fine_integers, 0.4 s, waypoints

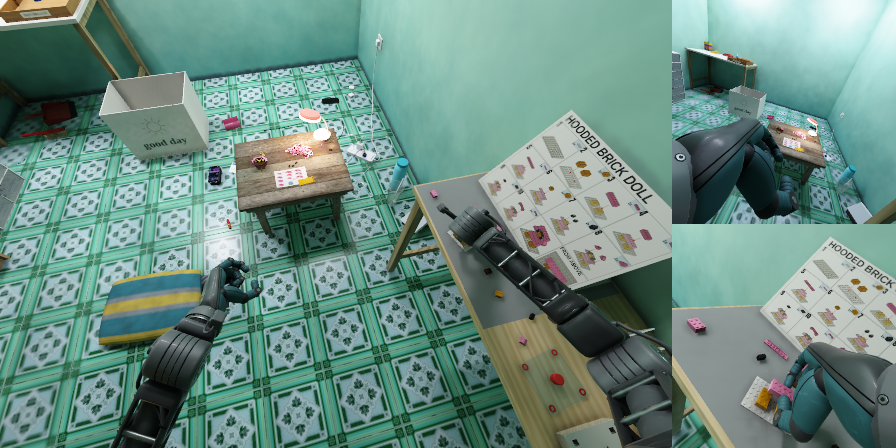R 506 -486 784, 2 -4 -100, 31 -95 4, 4, tips 17 34 106, 18 61 108, 6 45 63, -10 43 56. L 467 120 922, 31 -68 -67, -91 -42 1, 13, tips 18 -27 107, 17 -67 107, 6 -44 74, -10 -40 66. Base. Head -13 60. Camera 225 -15 1515, 49 -11 -87, -23 -97 0
50564,-48612,78365,30626,4933,204,378,1732,3418,10589,1797,6093,10793,622,4499,6268,-998,4346,5587,46745,12003,92182,21332,-13507,9403,1289,1766,-2718,10663,1732,-6651,10742,606,-4362,7388,-979,-4048,6611,0,0,0,-2271,10483

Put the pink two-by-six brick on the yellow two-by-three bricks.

50731,-48138,78222,30703,4882,117,0,1779,3933,10374,1973,5498,10449,624,4505,6266,-997,4354,5589,46748,12012,92182,21333,-13509,9403,1276,1761,-2717,10663,1703,-6623,10734,575,-4314,7354,-981,-4047,6621,-3,1,0,-2263,10480
